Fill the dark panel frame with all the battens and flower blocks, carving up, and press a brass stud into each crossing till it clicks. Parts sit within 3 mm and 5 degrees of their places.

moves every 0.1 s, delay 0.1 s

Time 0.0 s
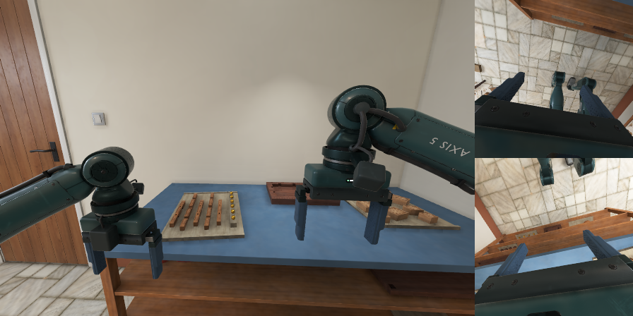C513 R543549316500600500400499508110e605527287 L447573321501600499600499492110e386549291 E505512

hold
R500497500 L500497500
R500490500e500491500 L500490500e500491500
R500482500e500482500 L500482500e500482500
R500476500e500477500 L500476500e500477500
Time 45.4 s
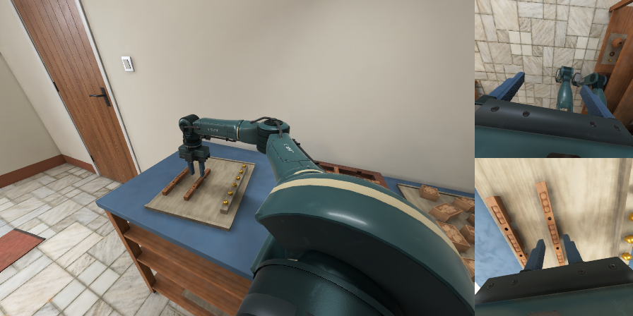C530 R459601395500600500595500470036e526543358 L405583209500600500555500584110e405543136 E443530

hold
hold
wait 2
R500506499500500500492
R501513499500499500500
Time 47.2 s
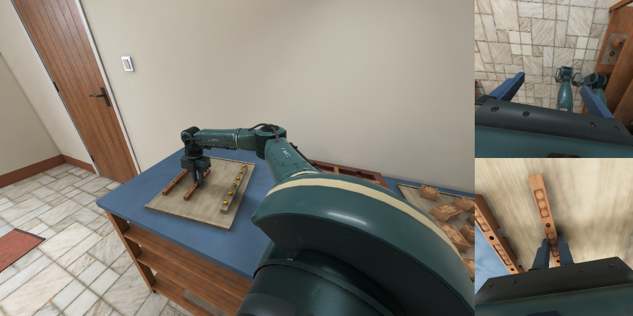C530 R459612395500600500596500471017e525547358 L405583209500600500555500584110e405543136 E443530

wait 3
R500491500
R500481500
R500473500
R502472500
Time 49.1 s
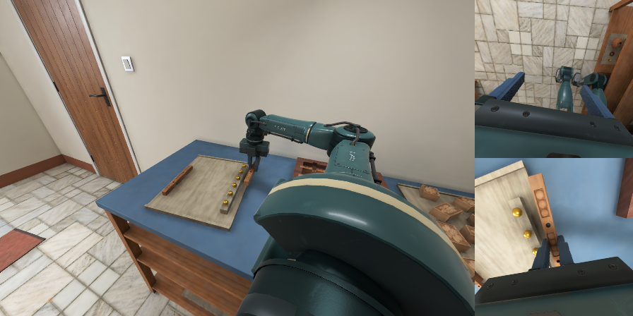C530 R521598400500600500594501465017e571543345 L405583209500600500555500584110e405543135 E443530

R565500506e525505477
R564500506500502500500e522503480
R564501506e518501482
R564501506500502499500e515501484
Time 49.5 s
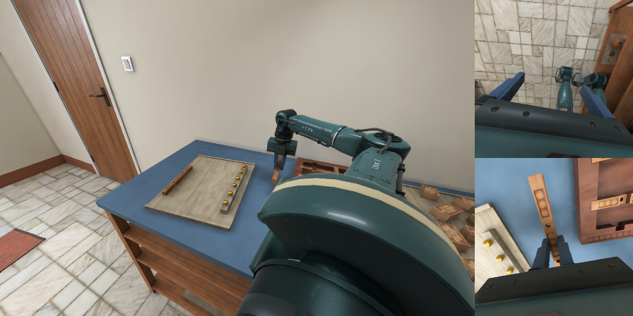C530 R549598402499600500593501463017e583544335 L405583209500600500555500584110e405542135 E443530

R564501505e512500486
R562501505500502500500e508500491
R555502505e504501496
R545503504
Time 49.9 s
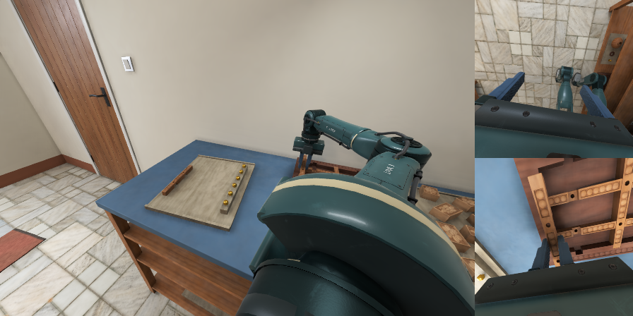C530 R576598404499600500592501460017e588545330 L405583209500600500555500584110e405542135 E443530

R530503503
R518504502500501499500
R508506502
R502506501
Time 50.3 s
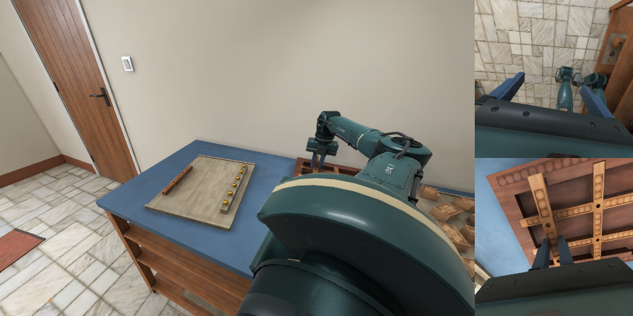C530 R588600405500600500591500459017e588545330 L405583209500600500555500584110e405542135 E443530

R499506500
R499505500
R500503500
hold
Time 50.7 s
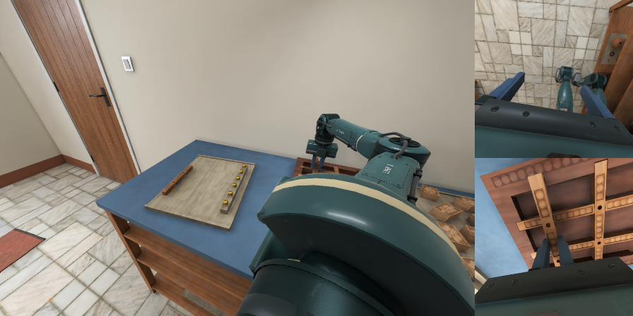C530 R588603405500600500591500459017e588545330 L405583209500600500555500584110e405542135 E443530

hold
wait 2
R500505500
R501509501
R500511501
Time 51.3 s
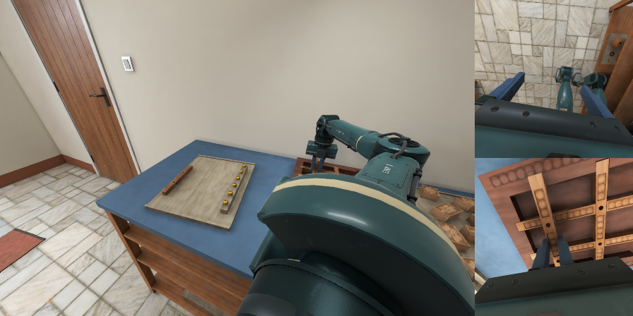C530 R588604405500600500591500459017e588545330 L405583209500600500555500584110e405542135 E443530

R500512500
R500513500
R500514500
R500508500
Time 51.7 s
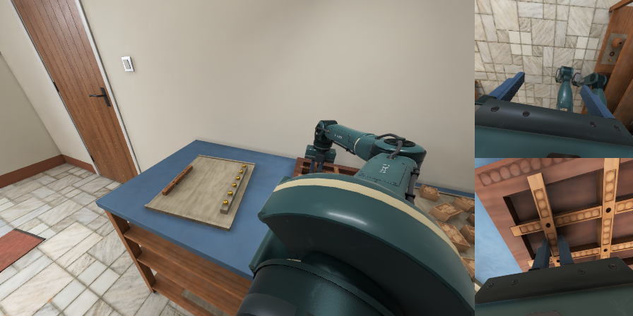C530 R589609406500600500591500459017e587546330 L405583209500600500555500584110e405542135 E443530

hold
hold
hold
R500501500501500500510
R500501500501500500508
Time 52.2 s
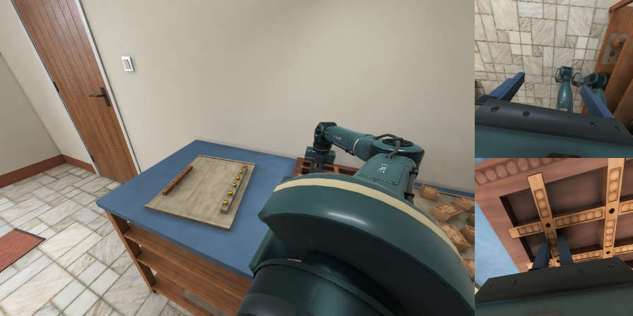C530 R589610406500600500591500460017e587546331 L405583209500600500555500584110e405542135 E443530

R500501500500500500500
hold
R500495500
R500487500
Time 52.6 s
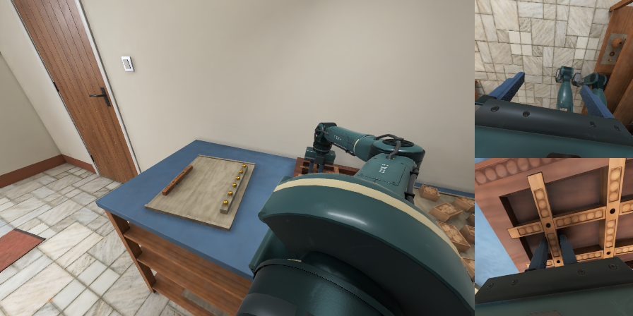C530 R588611406500600500591500460025e587546331 L405583209500600500555500584110e405542135 E443530

R500480500
R501475500e501499499
R495476500500499500511
R483482500501499500500
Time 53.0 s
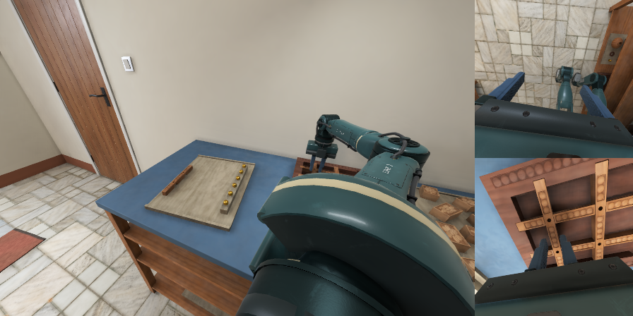C530 R588602406500600500591500460025e588545330 L405583209500600500555500584110e405542135 E443530

R468488499501499499500
R452492498502499499500
R440494498502499499500e495502505
R436495498503499499500
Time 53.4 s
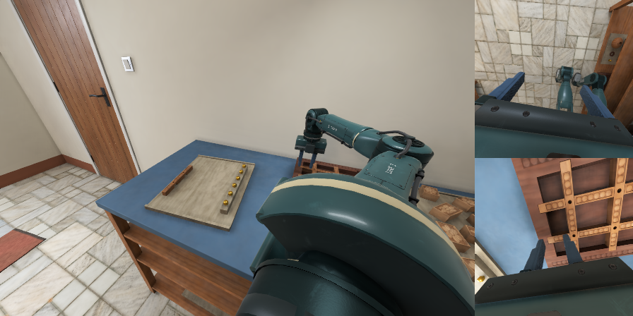C530 R572597405501600502592500461036e588544330 L405583209500600500555500584110e405542135 E443530

R435496498503499499500
R436497498502499499500
R435498498502498499500
R435499498502498499500
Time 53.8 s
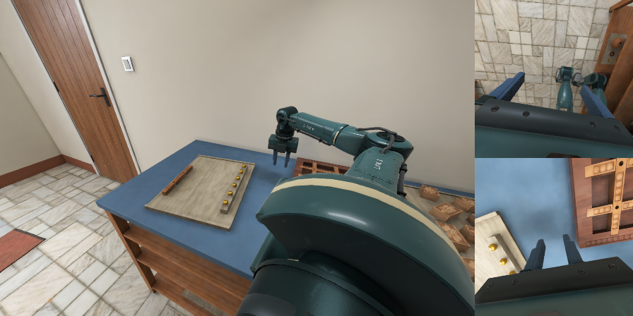C530 R544595405503600506593500463036e583544335 L405583209500600500555500584110e405542135 E443530

R435499498503499499500
R435499498503499499500
R436499498503499500500
R436500498503498500500
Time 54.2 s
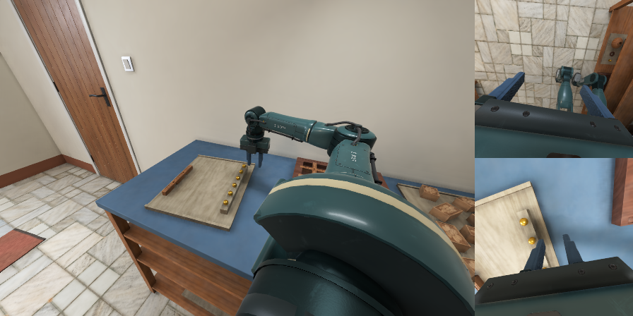C530 R516595404504599511593500464036e571543345 L405583209500600500555500584110e405542135 E443530

R435501499503498499500
R434501498503499499500e452498520 Le500501500
R435501498503499499500e450497517
R436501498503499500500e447497512 Le500501500
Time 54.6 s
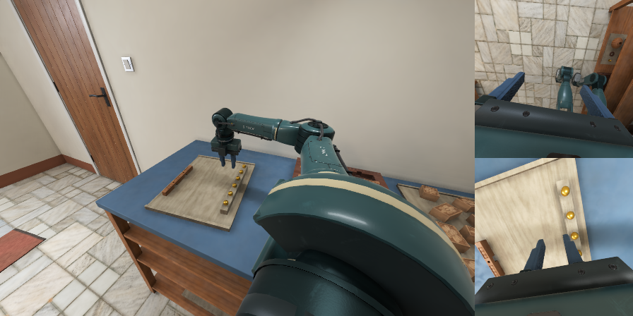C530 R488595403506599515594500466036e553544354 L405583209500600500555500584110e405543135 E443530

R435503499503498500500e443500508
R435503499503498499500e440501503
R436504498503498499500e438500499
R438505498503499500500
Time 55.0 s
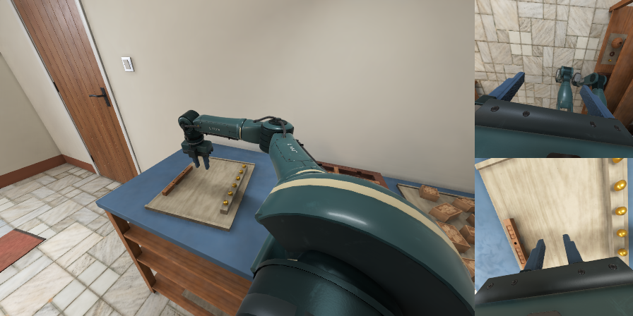C530 R460596403507598519595499469036e528543358 L405583209500600500555500584110e405543136 E443530

R445506499503499500500
R455508499
R469509499501499500500
R484509500
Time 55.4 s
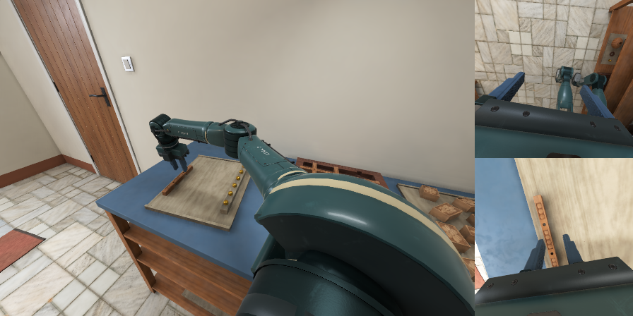C530 R439599402507597522595500470036e503543355 L405583209500600500555500584110e405543136 E443530

R494507501501500500500
hold
hold
hold
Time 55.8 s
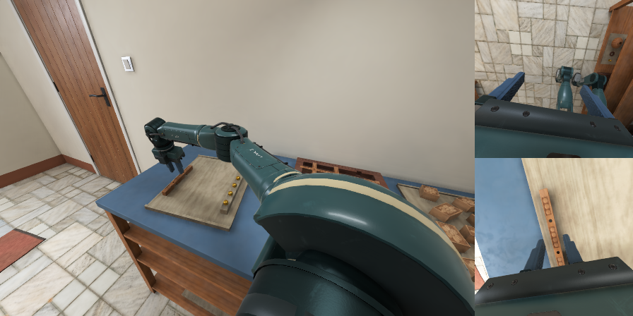C530 R436601402507597523595500470036e498545353 L405583209500600500555500584110e405543136 E443530

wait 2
R500506501500499500492
R499513501
R499519500
R500521500
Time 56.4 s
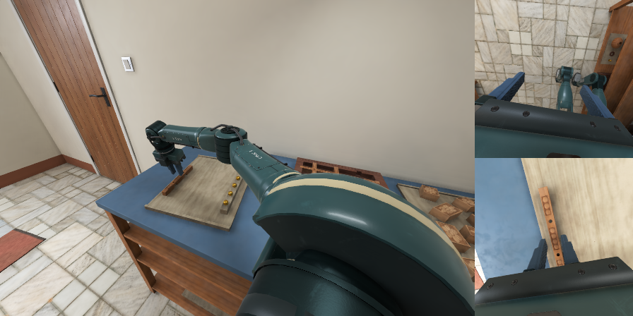C530 R436605402507597523596500471028e498546352 L405583209500600500555500584110e405543136 E443530

R501518500
R500512501
R500505500
R500502500
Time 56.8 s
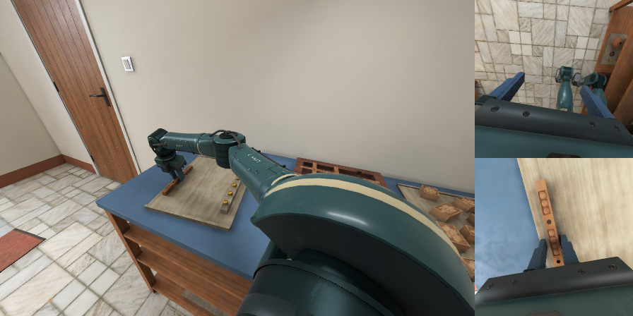C530 R436611402507597523596500471028e497549352 L405583209500600500555500584110e405543136 E443530

hold
R500500500500500500481
hold
hold
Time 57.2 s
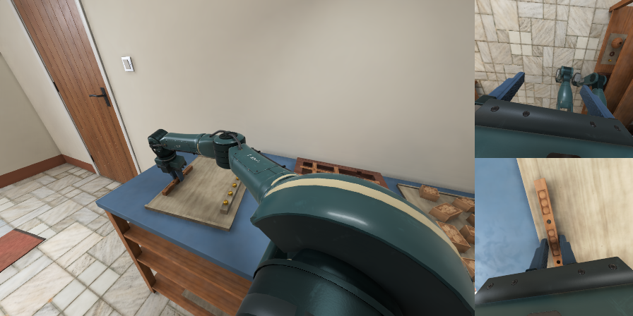C530 R436612402507597523596500471019e497550352 L405583209500600500555500584110e405543136 E443530

hold
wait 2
R500491500
R500482500
R500474500
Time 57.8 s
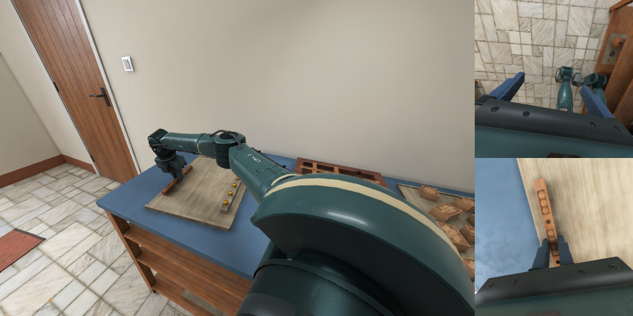C530 R436610402507597523596500471017e497549352 L405583209500600500555500584110e405543136 E443530

R502473500
R512480499
R525489498
R543495497500501500500
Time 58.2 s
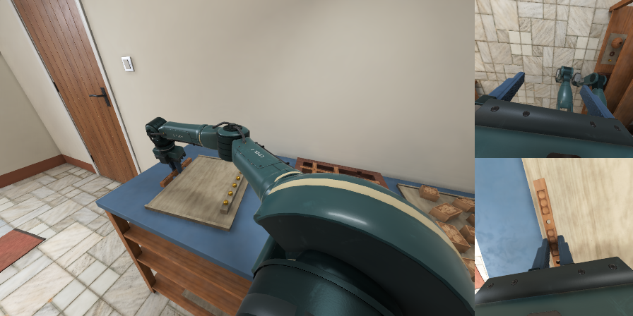C530 R438600402507597523596500471017e501545354 L405583209500600500555500584110e405543136 E443530

R555496496
R562497495499501500500
R564498495499501500500
R564499495500502499500
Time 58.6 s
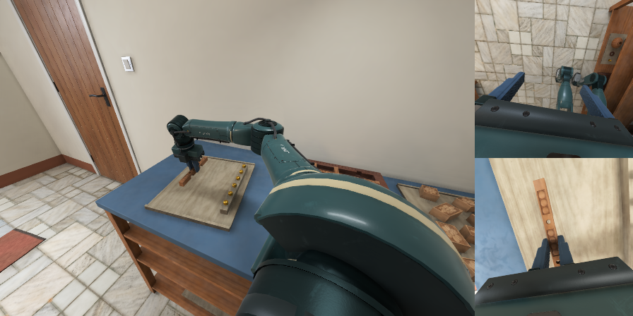C530 R459598400507597523595501470017e525544358 L405583209500600500555500584110e405543136 E443530

R564499495
R564499495499501500500
R565499495499501500500
R565499495
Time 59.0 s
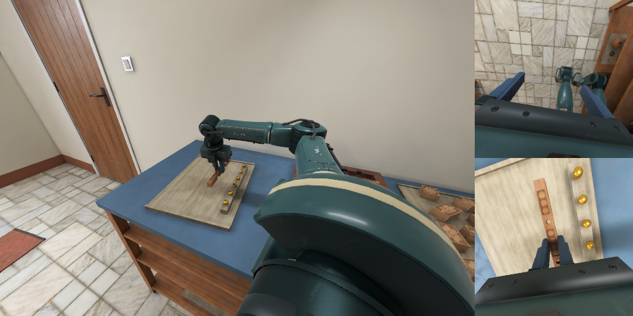C530 R486598398507597523595501468017e552544355 L405583209500600500555500584110e405543136 E443530

R564500495500501499500
R564500495e547500471
R563499495499502500500e544503467 Le499497500
R563499495e540504465
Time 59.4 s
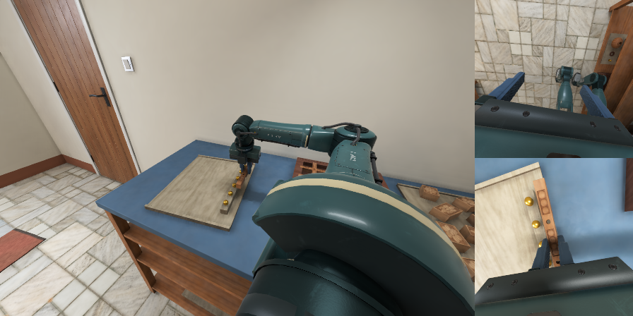C530 R514597396508597523594500467017e574543343 L405583209500600500555500584110e405543136 E443530

R563500496500501500500e536502463
R564500496500501499500e532501463
R563500495e528500463
R564500495500501500500e524500463
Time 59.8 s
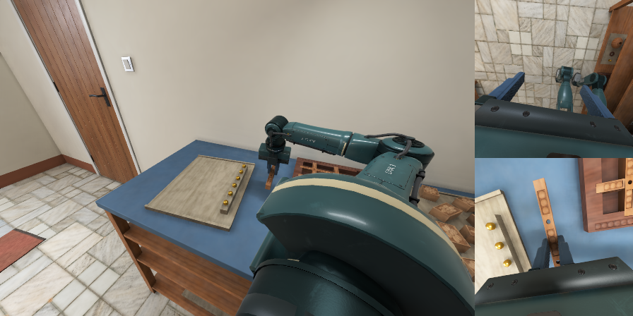C530 R541597394508597522594500465017e590544327 L405583209500600500555500584110e405542135 E443530

R563499496500502500500e520501465
R563500495e516502468
R563501495e513501471
R564500495500501500500e511502472
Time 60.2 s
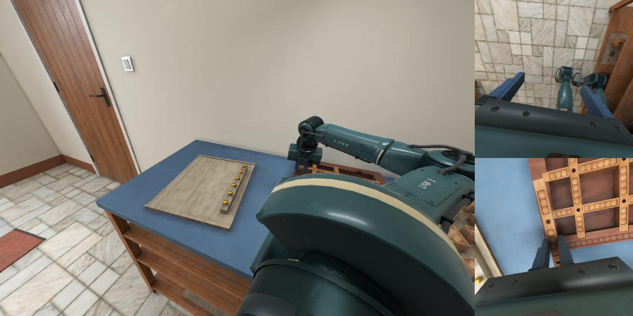C530 R568597391508597522593500463017e599545312 L405583209500600500555500584110e405542135 E443530

R563500496e508501477
R563500496500502500500e505503484
R563501496e504501486
R563502495e502503492
